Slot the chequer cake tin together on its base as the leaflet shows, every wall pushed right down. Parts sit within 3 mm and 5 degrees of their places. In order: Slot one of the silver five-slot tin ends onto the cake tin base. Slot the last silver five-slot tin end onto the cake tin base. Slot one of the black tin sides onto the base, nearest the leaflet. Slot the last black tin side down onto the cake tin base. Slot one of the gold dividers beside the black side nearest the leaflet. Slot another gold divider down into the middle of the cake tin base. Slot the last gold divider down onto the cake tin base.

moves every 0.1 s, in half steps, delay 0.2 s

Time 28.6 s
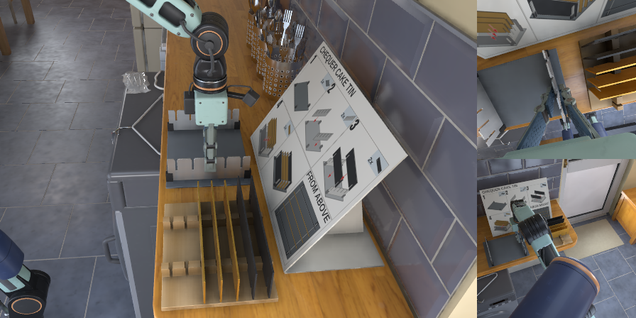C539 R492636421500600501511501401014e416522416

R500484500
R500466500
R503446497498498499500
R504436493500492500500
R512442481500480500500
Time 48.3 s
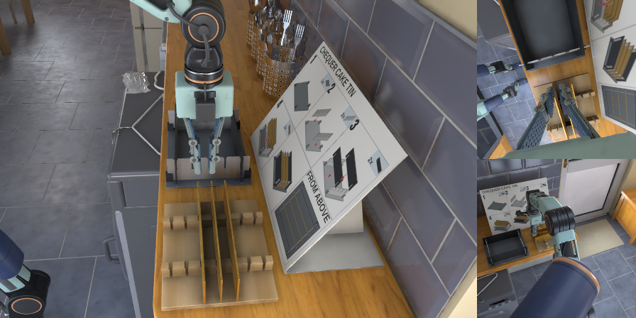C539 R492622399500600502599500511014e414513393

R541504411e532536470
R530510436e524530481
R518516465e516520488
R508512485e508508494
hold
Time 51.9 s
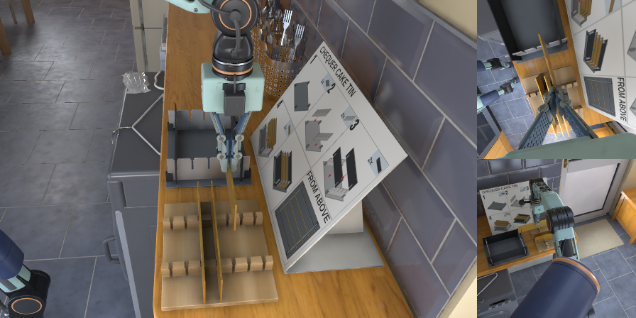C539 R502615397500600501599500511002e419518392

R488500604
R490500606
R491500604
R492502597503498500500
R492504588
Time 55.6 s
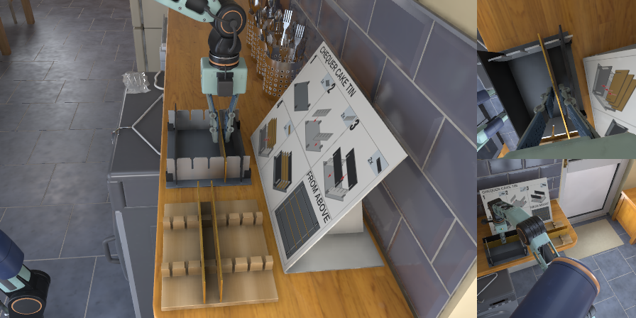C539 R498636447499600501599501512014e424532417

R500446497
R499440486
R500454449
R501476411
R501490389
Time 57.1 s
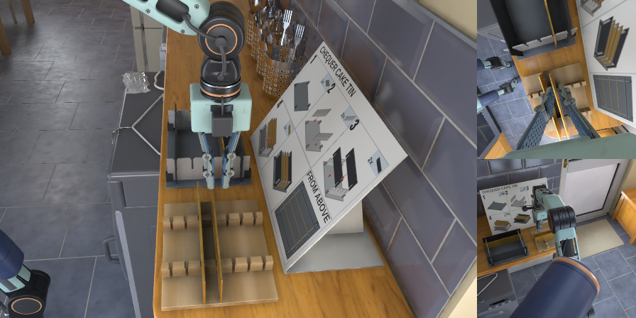C539 R498622388500600501599500512014e418517389

R500516460
R500510484
hold
hold
hold
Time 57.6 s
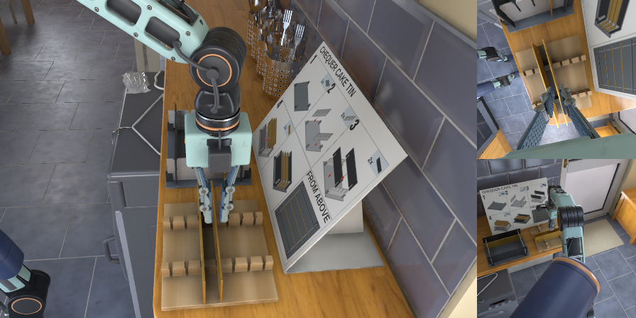C539 R498625372500600501599500512014e419518382

R500510500
R500520500
R500530500
R500532500
R500530500
R500524500
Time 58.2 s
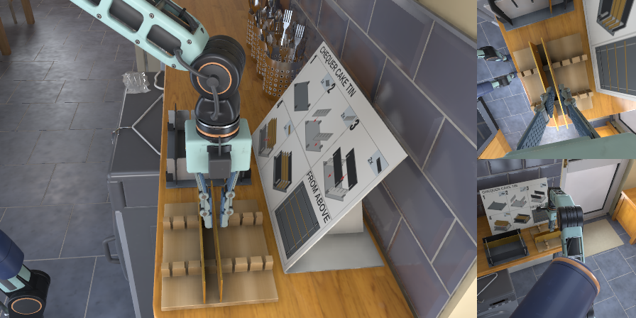C539 R498629372500600501599500512014e420519382

R500514500
hold
hold
R500500500500502500486
R500500500
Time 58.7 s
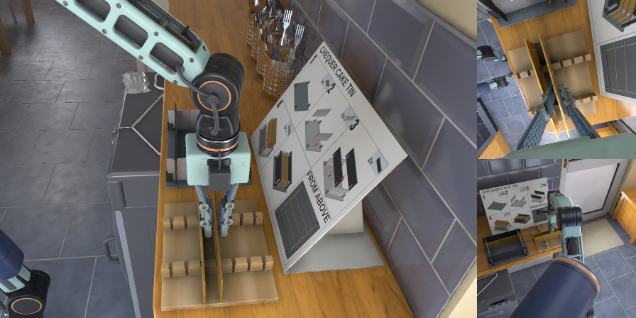C539 R498634372500600501599500512014e422521381

hold
hold
hold
hold
hold
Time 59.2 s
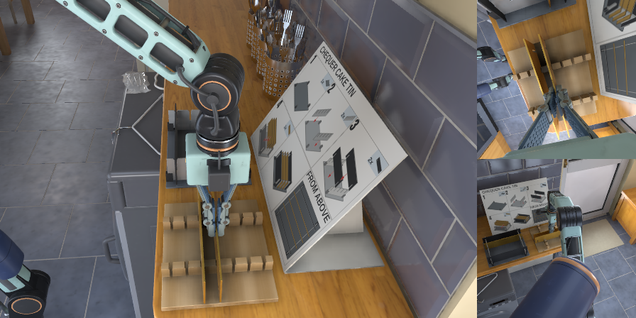C539 R498634372500600501599500511002e422521381

hold
R500484500
R500468500
R500450500
R499440504
R496436526
R493442553
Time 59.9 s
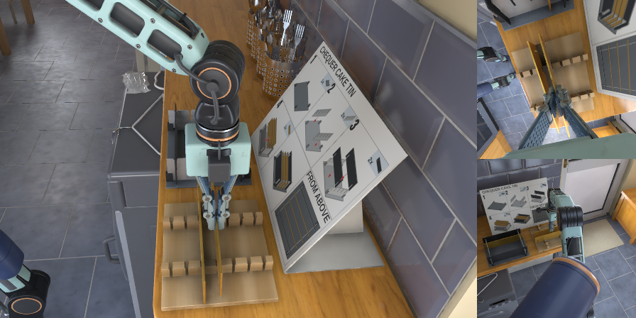C539 R498628372500600501599500511002e420519382

R491460580
R489478597
R488490604e490492547
R488494604502498501500e493496547
R488498604
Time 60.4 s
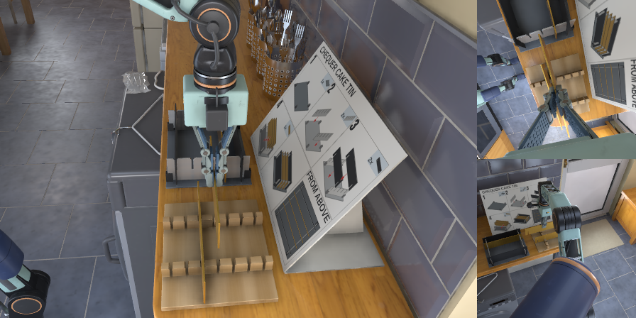C539 R496615387500600500599500511002e414513388

R488500604
R487500606
R487500606
R488500601
R489502597
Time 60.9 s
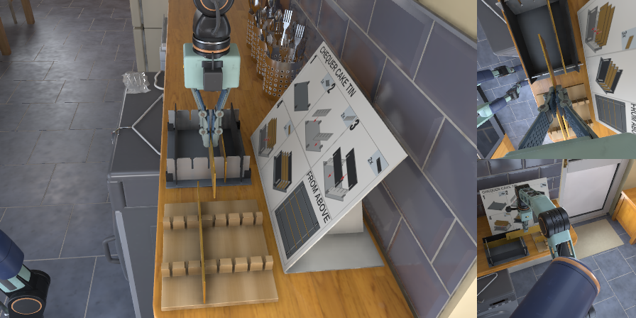C539 R493614416500600501599500512002e412513400

R490504590503500500500
R489506579
R494508556
R495510536
R498508517
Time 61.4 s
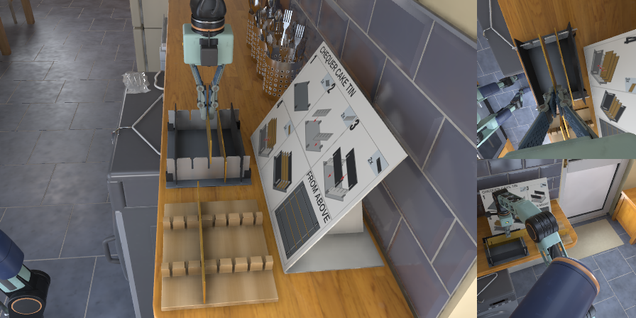C539 R490615441499600501599500511002e413516411

hold
hold
hold
R499508502498500499500
R497518503
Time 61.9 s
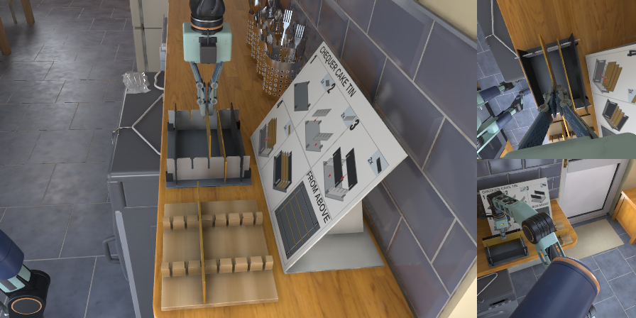C539 R489617446500600502599500512002e413517413

R497520503
R500516500
R498518499
R500522500
R500532500
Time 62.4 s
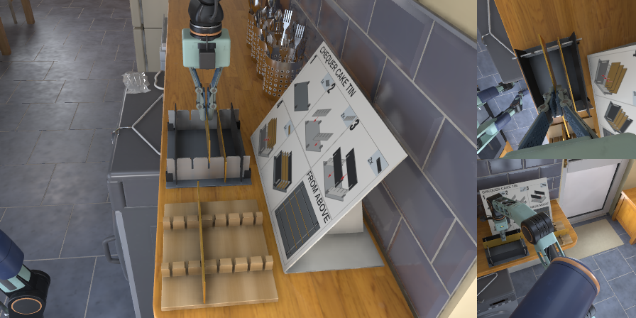C539 R489621446500600501599500511002e414518413

R500540500
R500542500
R499540502
R499536502
R500528500
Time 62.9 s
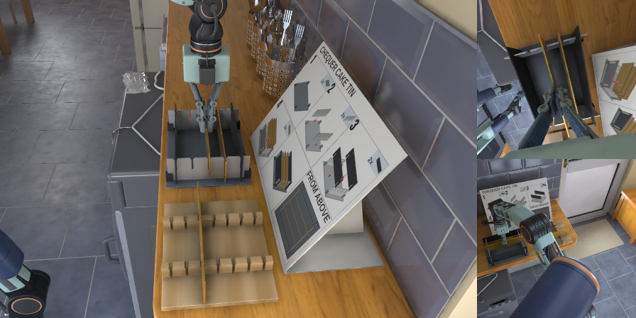C539 R489630446500600501599500512002e417521414

R500516500
hold
hold
R500506500500500500510
R500506500500500500508
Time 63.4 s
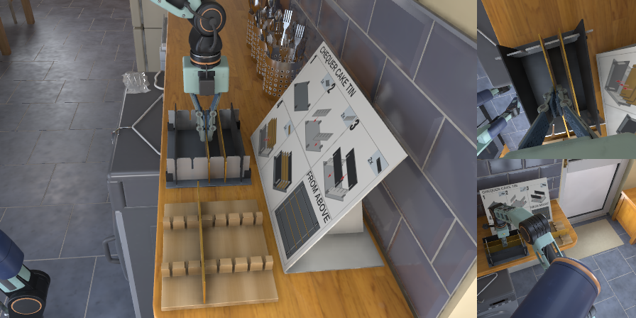C539 R489635446500600501599499512002e418523415

hold
hold
hold
hold
hold
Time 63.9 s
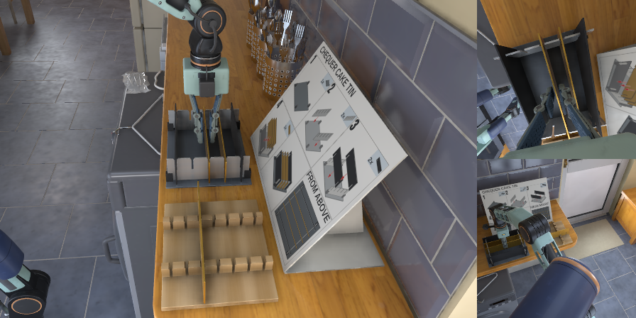C539 R489636446500600501599500512014e418524415

R500484500
R500466500
R501448496
R500440484e481476494
R502452449
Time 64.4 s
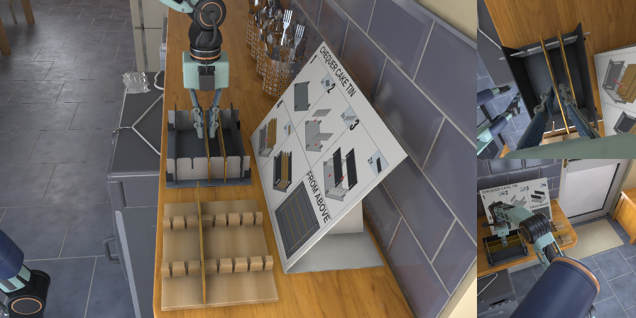C539 R489631446500600501599499512014e417522415

R502474413
R503490391
R503496388
R504498389
R504500386
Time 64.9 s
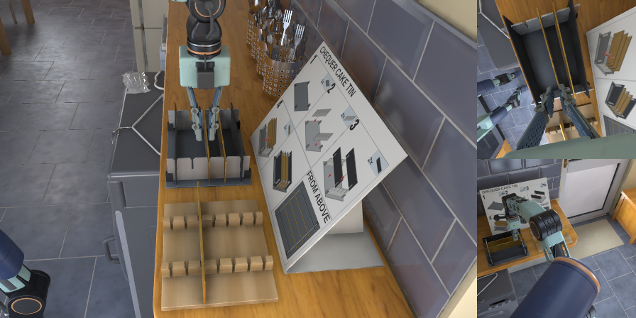C539 R489622427501600501599499512014e413515407

R503500388
R503500388
R503500388
R504500389
R504502392
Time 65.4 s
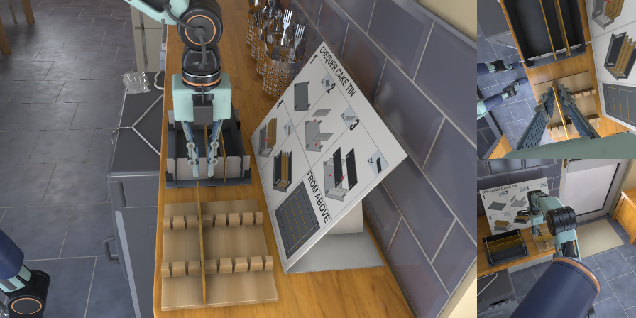C539 R490622396500600502599499512014e412512393

R504504402
R501510429
R500516460e509510492
R502512483
hold
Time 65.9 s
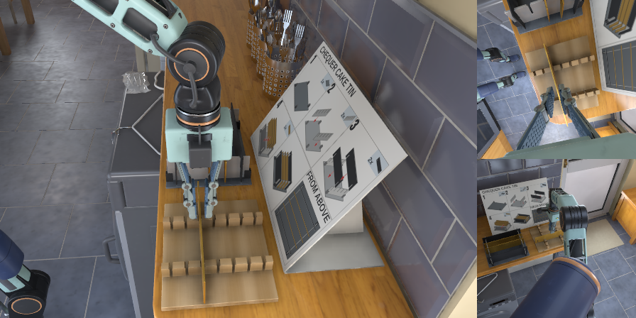C539 R491624372500600502599500512014e413513381

hold
hold
R500510503
R500520503
R500528500499500502500
R500532500
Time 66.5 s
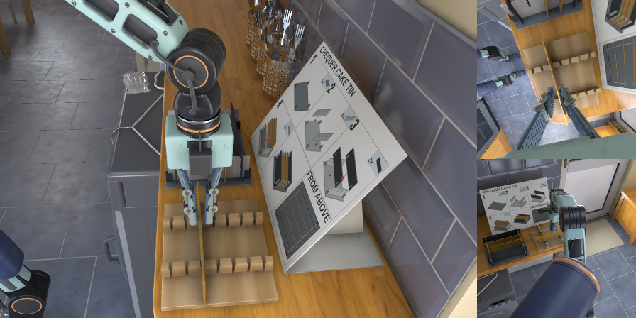C539 R491626371500600501599499511014e415514382

R500530500
R500524500
R498514499
hold
hold
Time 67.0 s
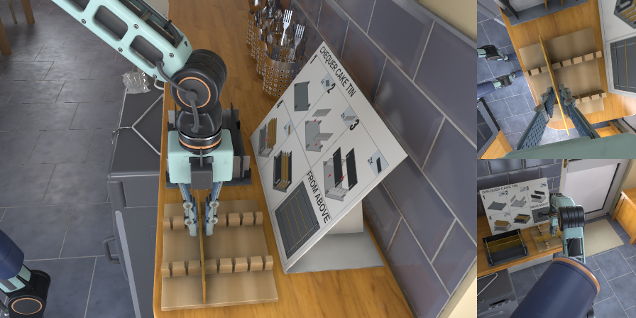C539 R491633371500600501599500512014e418517382

R500498500500500500486
hold
hold
hold
hold
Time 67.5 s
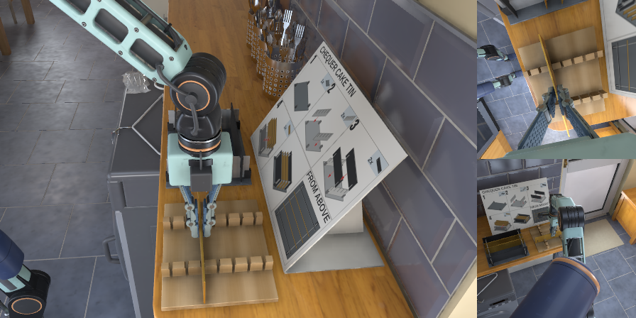C539 R491634371500600501599500511003e418517382

hold
hold
R500500500
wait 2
R500486500
R500470500
R500450500
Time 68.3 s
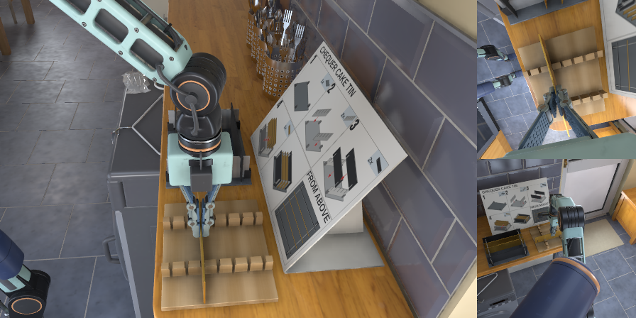C539 R491633371499600501599500511002e418517382

R499438504
R496434526
R493442553
R488460580
R485478596
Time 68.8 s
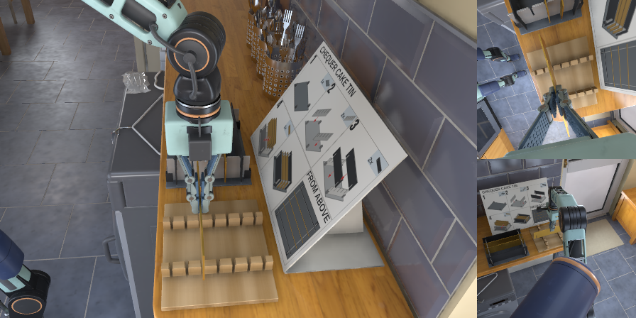C539 R490619375500600501599500511002e412512383

R485490602
R485496604
R485498604
R484500603503500500500
R484500603
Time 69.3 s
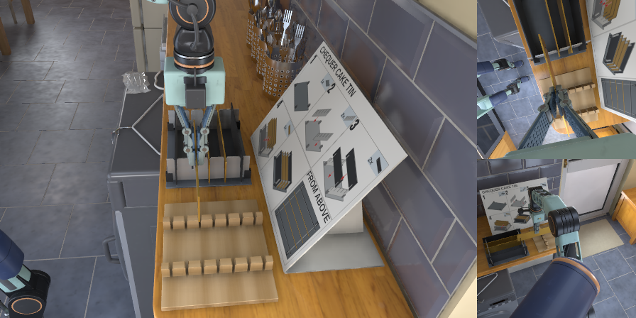C539 R487615401500600500599500511002e408508392

R484500603
R485500602
R485500599
R486502589e497508543
R488506577
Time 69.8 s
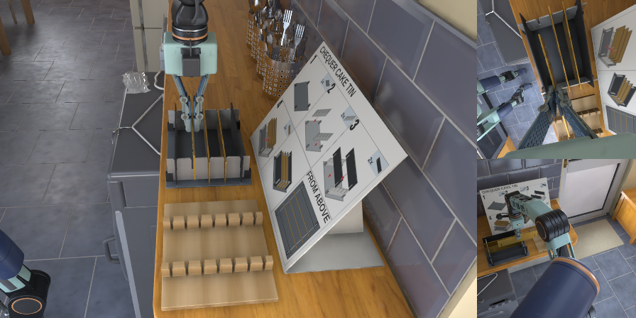C539 R482615429500600501599500511002e406508403

R491510559
R494512534
R497508516
hold
hold
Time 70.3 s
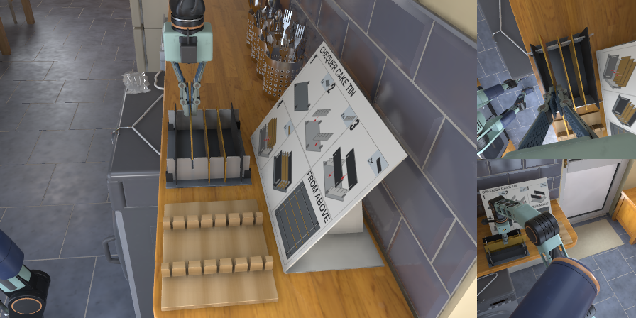C539 R480617445500600501599500511002e407511411

hold
R500508500
R500518503
R500520503497500500500
R500516500
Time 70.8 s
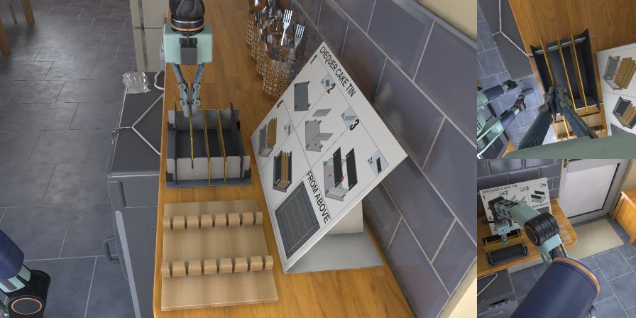C539 R480618445500600501599500511002e407511411

R500518500
R500522500
R500532500
R500540500
R500542500
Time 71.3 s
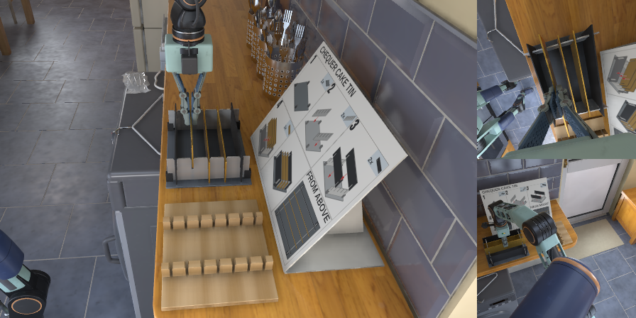C539 R480624445500600500599500511002e409513413

R500540500
R500536500
R500528500
R500514500
hold
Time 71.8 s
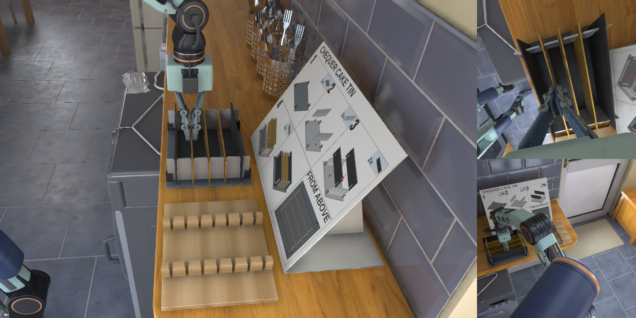C539 R480635445500600500599500511002e413517414

R500508500
hold
R500508500500500500510
R500508500500500500508
hold
hold
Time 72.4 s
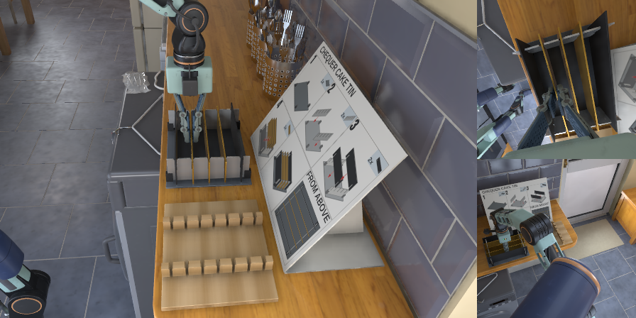C539 R480636445500600500599500511012e413518415

hold
R500488500
R500472500
R500452500
R497438500
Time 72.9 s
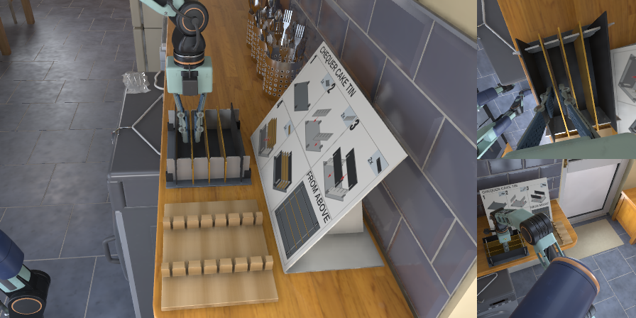C539 R480635445500600500599500511014e413518414

R494428500
R492426501500500500540
R486430501500500500540
R480436498502500501540
R477440499500500503540
